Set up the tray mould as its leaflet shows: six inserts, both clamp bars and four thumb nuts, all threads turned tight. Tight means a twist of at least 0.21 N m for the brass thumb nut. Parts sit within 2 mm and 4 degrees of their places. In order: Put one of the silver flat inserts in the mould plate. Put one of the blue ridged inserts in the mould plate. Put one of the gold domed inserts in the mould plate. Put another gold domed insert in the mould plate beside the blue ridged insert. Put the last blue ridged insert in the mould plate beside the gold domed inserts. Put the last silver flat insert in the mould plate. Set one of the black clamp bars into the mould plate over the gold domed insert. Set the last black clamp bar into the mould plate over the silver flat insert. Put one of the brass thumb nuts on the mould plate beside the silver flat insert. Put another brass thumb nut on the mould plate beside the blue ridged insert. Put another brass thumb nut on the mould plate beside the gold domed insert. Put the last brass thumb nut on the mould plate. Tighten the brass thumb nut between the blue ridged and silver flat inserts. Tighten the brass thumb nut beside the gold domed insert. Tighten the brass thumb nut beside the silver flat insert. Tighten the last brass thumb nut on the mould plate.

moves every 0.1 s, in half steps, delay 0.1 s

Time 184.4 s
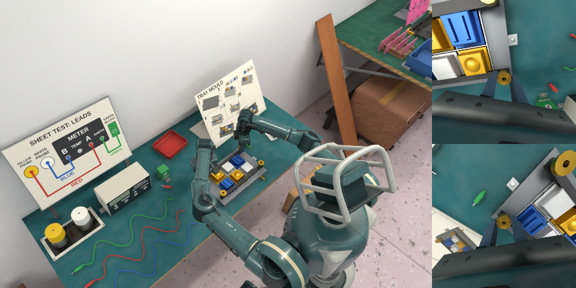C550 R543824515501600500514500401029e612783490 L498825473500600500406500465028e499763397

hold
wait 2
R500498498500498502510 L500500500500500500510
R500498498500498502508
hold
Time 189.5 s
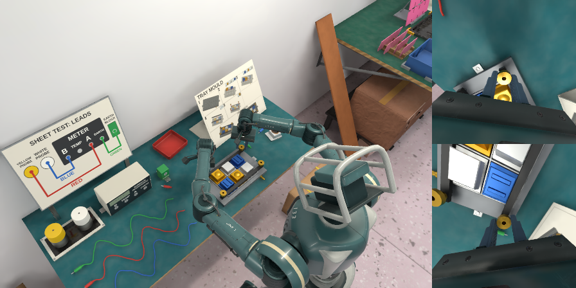C550 R543824515500600500405500530028e615772494 L498825473500600500509500600028e499763398

R500500500502614502500 L502500500500614500500
R500500498503614504500 L502500502500616498500
R498500500503616504500 L502500502498616500500
R498500500500614502500 L502500502500614500500
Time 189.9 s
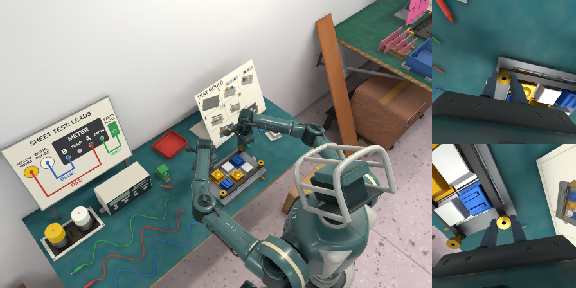C550 R543824515500600500459500591027e615774494 L498825472500600500580500560028e499763397

R498500500500614502500 L502500502500614500500
R498500500503614504500 L503500504500616498500
R498500500503614504500 L505500503500616498500
R498500500502614502500 L505500503500614498500
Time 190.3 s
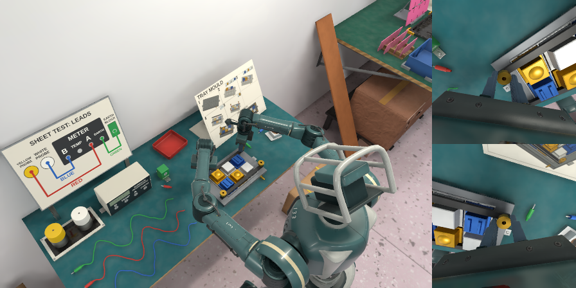C550 R543824515500600500540500592027e614775493 L498825472500600499598500481028e499763397

R498500500502616502500 L505500503500614498500
R498500500502614502500 L505500503500616498500
R498500500502614502500 L507500503500616498500
R498500500502614502500 L506500501500614498500
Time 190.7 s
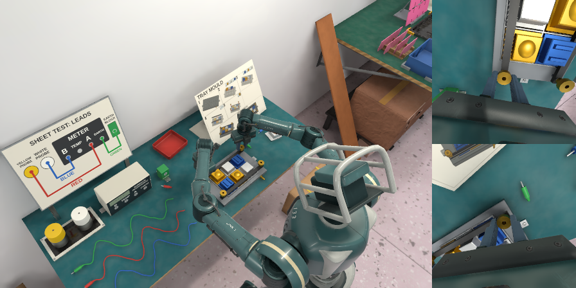C550 R543824515500600500595500532027e614777493 L497825472500600500552500414028e499763398

R498500500502614502500 L506500501500616498500
R498500500502614502500 L506500501500616498500
R498500500503614504500 L506500501498614498500
R498500500503614504500 L506500501498614498500
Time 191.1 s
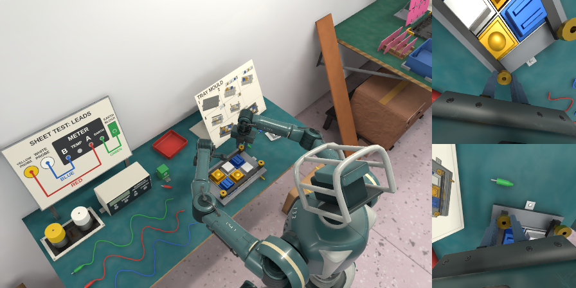C550 R543824515501600500587499451027e613779492 L497825473500600500471500404028e499763397

R498500498502614502500 L506500499498616498500
R498500498502614502500 L506500499498616498500
R498500498502586502500 L506500499498586500500
R498500498500542502500 L506500499500540500500
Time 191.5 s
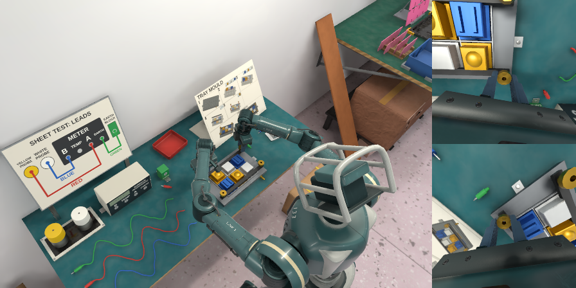C550 R543824515501600500524500403027e613781491 L498825473500600500410500456028e499763398

hold
R498500498500500502500
L500500500500500500500
hold
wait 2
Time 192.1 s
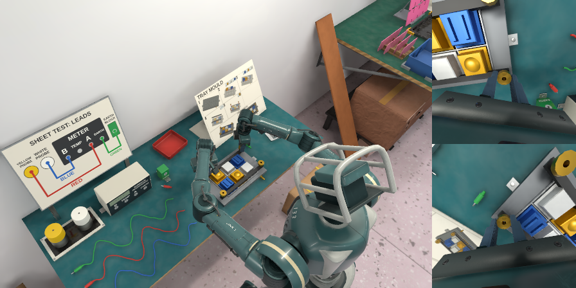C550 R543824515501600500513500401027e612782491 L498825473500600500406500465028e499763397

hold
R498500498500498502510 L500500500500500500510
hold
hold
hold
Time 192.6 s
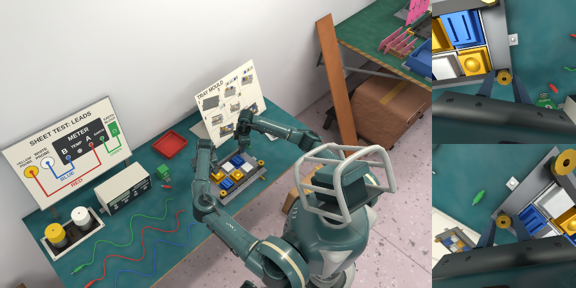C550 R543824515500600500514500401037e613782491 L498825473500600501406500465038e499763397

R502500502500478500500 L502500500500478500500
R502500502500434498500 L504500497500434498500
R500500500500400498500 L504500497500400498500
R500500500498388498500 L502500500500388500500
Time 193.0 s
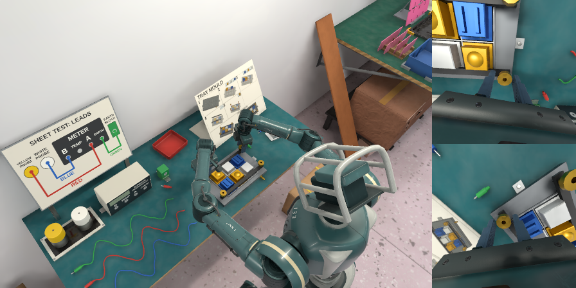C550 R543824515500600500544500410037e613781491 L498825473500600500422500438038e499763397

R500500500498386498500 L500500500500386500500
R500500500500386498500 L500500500500386500500
R500500500500386498500 L500500500500386500500
R500498500498386498500 L500500500500386500500
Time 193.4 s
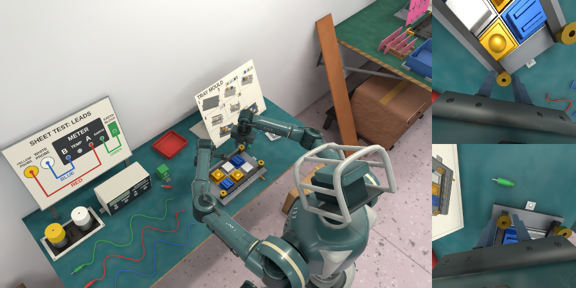C550 R543824515500600500596500472037e614779492 L498825473500600500493500400038e499764397

R502500502498386498500 L500500500500386500500
R502500500500386500500 L500500500500386500500
R500500500500386500500 L500500500500386502500
R500500500498386498500 L500498500500386502500
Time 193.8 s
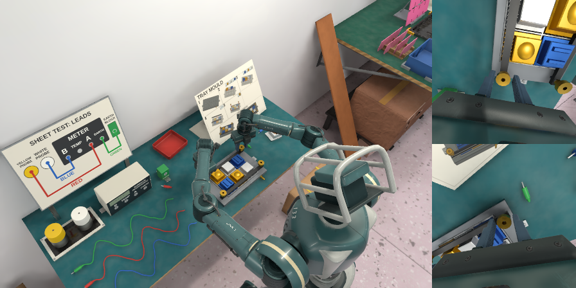C550 R543824515500600500585500552037e614776493 L498825473500600500570499428038e499764398

R500500500498386498500 L500500500502386500500
R500500500500386498500 L500500500502384500500
R500500502500386498500 L500500500500384500500
R500500500498386498500 L500498502500386500500
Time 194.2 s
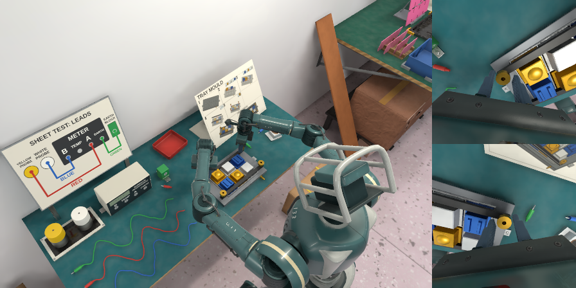C550 R543824515500600501518499598037e615774494 L498825473500600500600500504038e499764397

R500500500498386498500 L500500500500386500500
R500500500500386498500 L500500500500386500500
R500498500500386498500 L500500500500386500500
R500500500498386498500 L500500500500386502500
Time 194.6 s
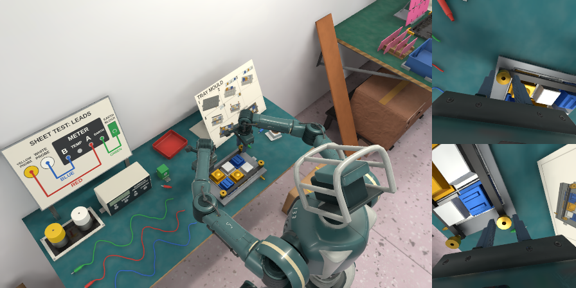C550 R543824514500600501439500579037e615772494 L498825473501600500564500577038e499764398

R500500502498386498500 L500502500500386502500
R500500502498386498500 L500500500500386500500
R500500500498386498500 L500500500502386500500
R500500500500384498500 L500500500500386500500
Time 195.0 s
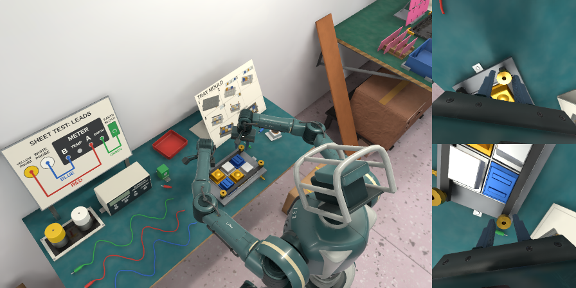C550 R543824515500600500400500508037e615771494 L498825473500600500486500599038e499764398

R502500500500386498500 L500500500500386500500
R500500500498386498500 L500500500500384500500
R500500500498406498500 L500500500500406500500
R500500500500450500500 L500500500500450500500
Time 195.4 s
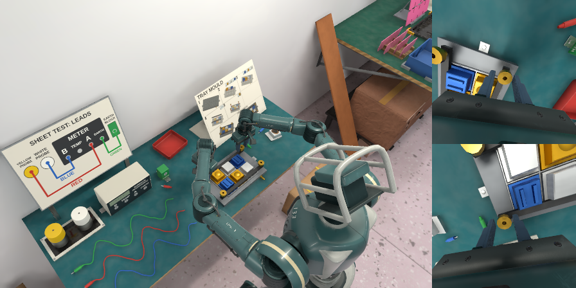C550 R543824515500600500427500432037e615769495 L498825473500600500418500557038e499764398

hold
hold
hold
R500500500500500500487 L500500498500500500487
hold
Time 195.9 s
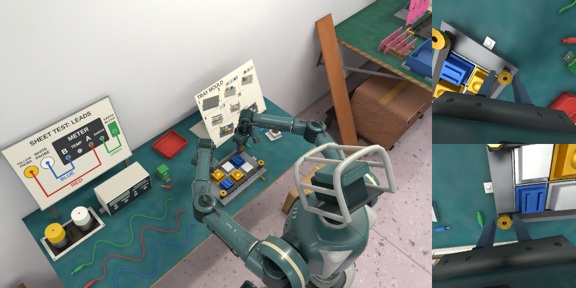C550 R543824515500600500436500423037e615769495 L498825473500600500411500546038e499764398

L500500500
hold
hold
R500500500500500500496
R500500500500522500500 L504500499500522500495
